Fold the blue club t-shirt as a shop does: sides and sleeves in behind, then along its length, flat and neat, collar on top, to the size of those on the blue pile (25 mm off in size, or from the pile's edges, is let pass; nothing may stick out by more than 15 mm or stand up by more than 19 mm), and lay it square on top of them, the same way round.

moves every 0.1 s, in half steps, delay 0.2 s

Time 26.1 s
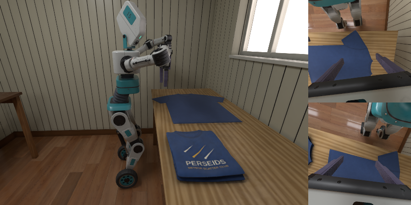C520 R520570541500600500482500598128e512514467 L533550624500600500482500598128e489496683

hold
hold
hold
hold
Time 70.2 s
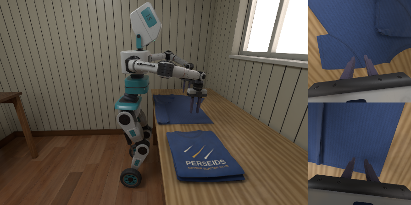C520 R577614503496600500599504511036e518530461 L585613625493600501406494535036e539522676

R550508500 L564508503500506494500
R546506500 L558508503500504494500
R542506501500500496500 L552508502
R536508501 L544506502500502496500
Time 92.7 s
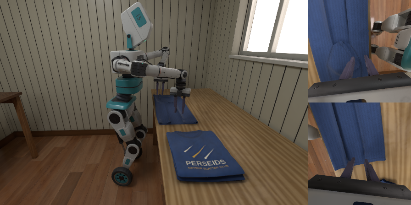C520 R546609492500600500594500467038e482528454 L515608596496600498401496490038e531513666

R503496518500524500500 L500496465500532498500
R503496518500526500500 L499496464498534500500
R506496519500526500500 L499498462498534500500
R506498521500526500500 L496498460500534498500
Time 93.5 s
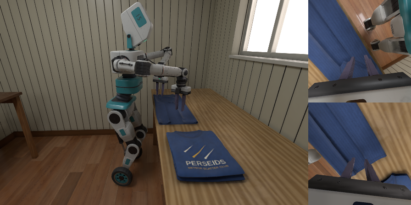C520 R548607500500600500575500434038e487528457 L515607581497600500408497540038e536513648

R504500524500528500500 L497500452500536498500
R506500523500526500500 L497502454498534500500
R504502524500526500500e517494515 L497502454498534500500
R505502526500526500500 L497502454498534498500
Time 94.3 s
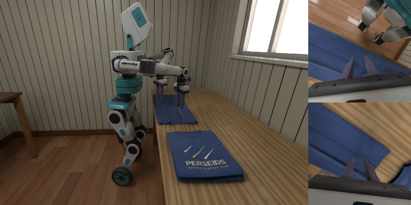C520 R550607511501600500542499409038e494527463 L513607560498600501442498581038e537516627

R504502522502524500500 L498504460500530500500
R504502520500522500500 L499504462500530500500
R504504520500522500500 L497504464498528498500
R503506518500522500500 L498504466498528498500
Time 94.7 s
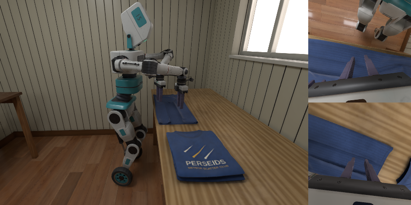C520 R551608515500600500526500403038e496528465 L513608552498600501461499592038e535518619

R505504515500520500500 L498504466498526498500
R505504515500518500500 L500504469500524500500
R503504516500518500500 L501504471500524500500
R503504514500516498500 L499504474498522498500
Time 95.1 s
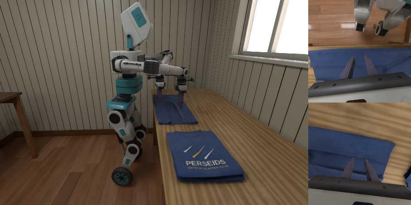C520 R552609519500600500509500400038e499528468 L512609544499600500482499598038e533520612

R502504512500516498500 L500502478498520498500
R502504510500514500500 L498502480500518500500
R502502510500512500500 L501504482500516500500
R501502508500512500500 L499504484500516498500
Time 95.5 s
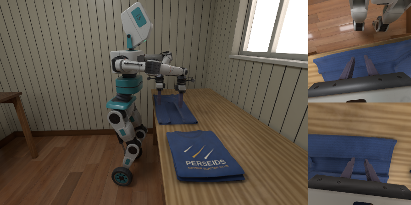C520 R553610523501600500494500400038e501529470 L512610537499600500502500600038e532522607

R501502508500510500500 L499502486500512498500
R501502506500508500500 L500502488500510500500
R501502504500506500500 L500502492498508500500
hold
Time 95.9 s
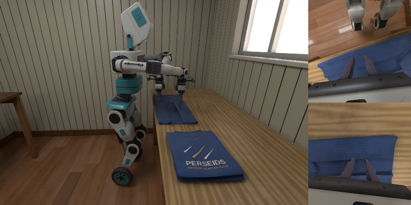C520 R553610525501600500485500401038e502529471 L512610534500600500513500599038e530523604

hold
L500500500500500500500
hold
hold
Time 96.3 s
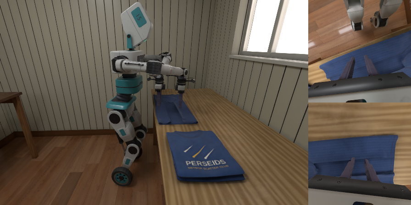C520 R553611525501600500482500402038e502529472 L512610533500600500517500599038e530524603

B500500496
B500500489
B499500481
B498500474
L500500498 B498500467
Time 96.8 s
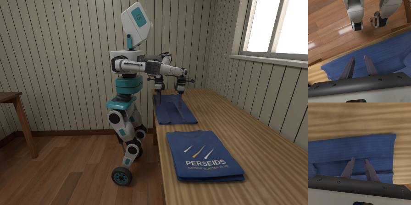C520 R552611523501600500481500402038e500529471 L511610532500600500518500598038e530524602

B498500459
R499500498 B497500452
B497500447
B497500441
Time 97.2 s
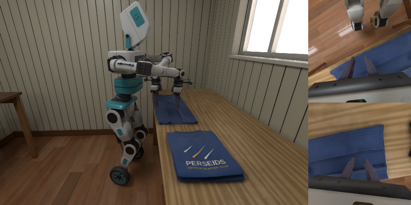C520 R545611513501600500471500404038e488529465 L505610525500600500528500596038e531524593

B496501436
L499500498 B496501431
B496500427
R499500498 B496500424
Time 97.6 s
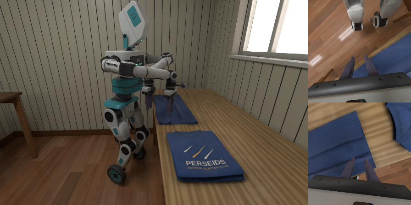C520 R530611495501600500455500411038e465529459 L493611514500600500545500589038e530524576

L500500500 B495500422
B495500420
B495500418
L500500500500502500500 B495501418
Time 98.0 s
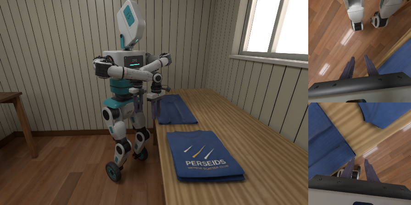C520 R502611474500600499433500426038e434529456 L471610503500600500566500575038e525524556

B496501418
B496501419
B495500421
B495500424
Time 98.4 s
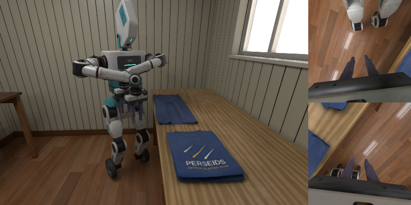C520 R471611462500600499417500445038e401529462 L448610498500600500584500555038e514524535

B496500427
B496500431
B496500436
B497500441
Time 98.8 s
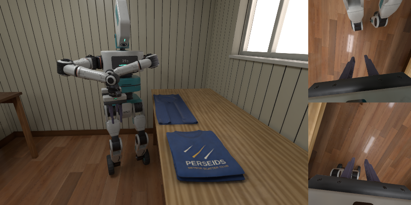C520 R441611459500600499406500466038e372529475 L427610498500600500594500534038e499524520

B497500446
R502500500 B497501452
B498501459
B498500466
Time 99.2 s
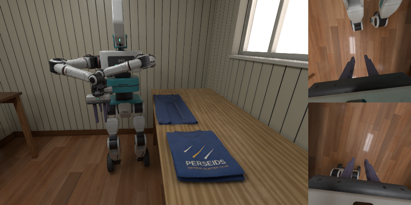C520 R421611460500600499402500481038e352529489 L413610501500600500598500519038e485524510

R502500498 L502500498500498500500 B498500473
B499500481
B500500488
B501500496
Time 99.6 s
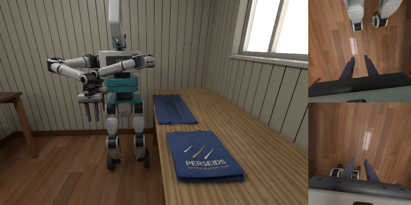C520 R406611463500600499400500492038e342529499 L403610505500600500600500508038e476524505

B507500500
R502500500 B519500500
B532500500
B543500500
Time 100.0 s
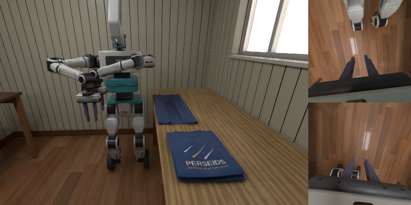C520 R405610462500600499400500494038e341529500 L402610504500600500600500507038e475524504

B552500500
B558500499
B562500499
B563500500
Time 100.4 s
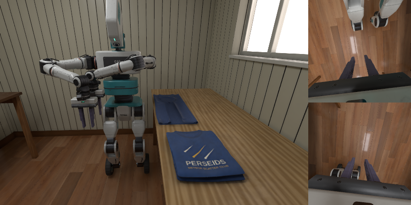C520 R406610442500600499400500494038e342529482 L404610484500600500600500507038e476524486

B561500500
B556500500
B550500500
B541500500
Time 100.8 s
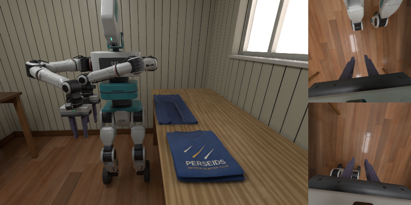C520 R408611417500600499400500494038e344529455 L405610459500600500600500507038e478524458

B530500500
B517500500
hold
B500500504
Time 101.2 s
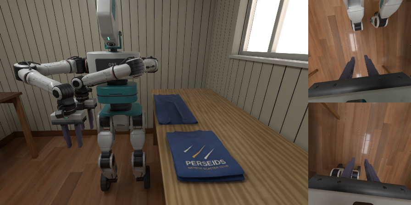C520 R409611397500600500400500494038e345529436 L407611439500600500600500507038e479524440

B500500510
B501500517
B501500524
L502500500 B502500530
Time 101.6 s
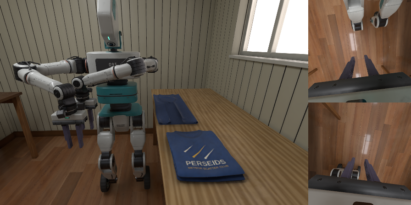C520 R411610397500600499400500492038e347529433 L408610439500600500600500508038e480524439

B502500536
B502500542
R502500500 B502500548
R502500500 B502500553
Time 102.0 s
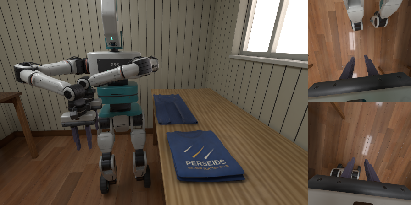C520 R424611394500600499402500482038e355529425 L417610436500600500598500519038e488524443

B503500558
B503500562
B503500567
B503500571
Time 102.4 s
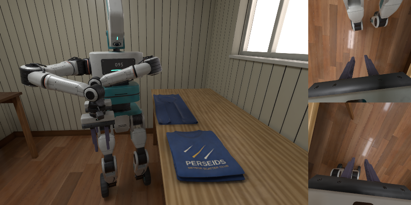C520 R443611393500600499405500468038e372529412 L430610433500600500595500533038e500524451

R502500501 B503500574
L502500501 B503500576
B503500579
B503501581
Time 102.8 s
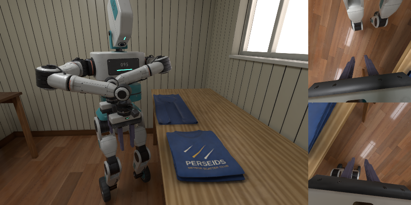C520 R471611396500600499414500448038e397529400 L449610432500600500585500552038e514524465

B503501582
B504500583
B504500584
B503500583
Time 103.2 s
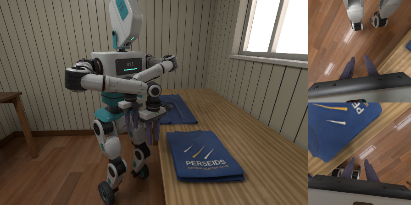C520 R501611407500600499430500429038e429529393 L471610437500600500570500571038e526524485

B503500582
B503500581
B503500580
B503501578
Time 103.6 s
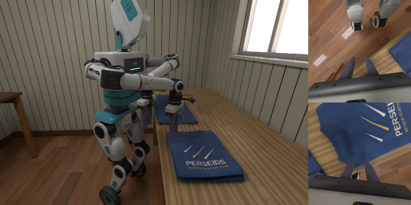C520 R528611426500600499450500413038e462529393 L492610447500600500549500587038e533524507

B504501575
B503500571
B503500567
B503500563
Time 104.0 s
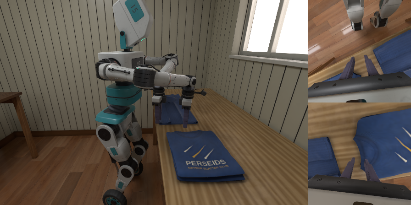C520 R551611453500600499475500403038e493529402 L510610463500600500525500597038e534524530

B502500559
B502500555
B502500549
R500500498 L500500498 B502500543
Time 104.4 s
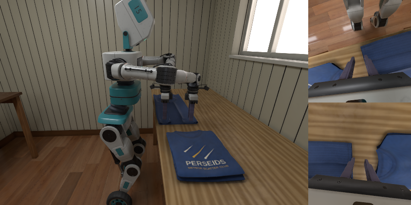C520 R562611475500600500494500400038e515529414 L520610477500600500506500600038e531524547

R500500498 B502500538
B501500532
B501500525
B501500519
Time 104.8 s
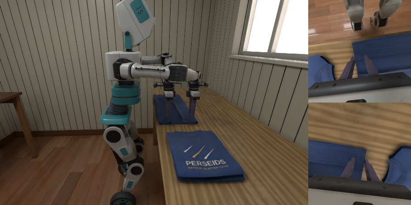C520 R567611490501600500507500400038e529529425 L526610487500600500493500600038e527524559

R500500498 B501500513
L500500498
hold
hold
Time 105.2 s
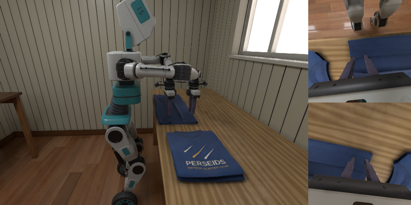C520 R569611496501600500512500401038e535529431 L527610492500600500488500599038e524524564

hold
R500500500
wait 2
R496502496 L496502498
R495506491500502500503 L492506495500502500503
R493508489 L491508491
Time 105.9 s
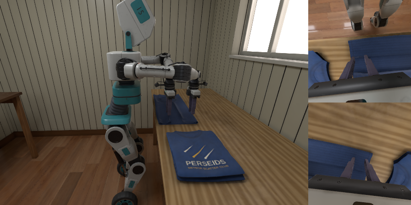C520 R569611496501600500512500401038e535529431 L527610491500600500488500599038e524524564

R491510487500502500504 L491510491500502500504
R491510487500502500500 L489512491500502500500
R491512487500504500500 L489514491500504500500
R491514487 L491514491500504500500
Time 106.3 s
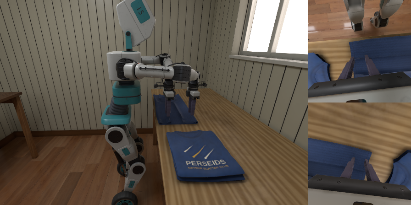C520 R568612495501600500511500401038e534530428 L526612490500600500489500599042e524525562

R491516489500502500500 L491516493500504500500
R493518489500504500500 L491518493
R495520491 L493518493500502500500
R495520493500502500500 L496518496500502500500
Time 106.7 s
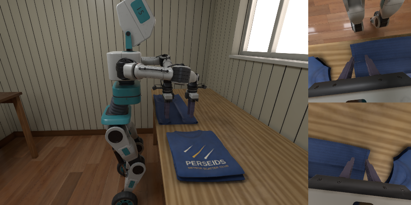C520 R566615491501600500508500400042e533531425 L523615488500600500492500600042e523527560

R496518496500502500500 L496518498500504500500
R496518496 L496520498
R498520496 L498520500e500524502
R498520498 L500518500e500530504
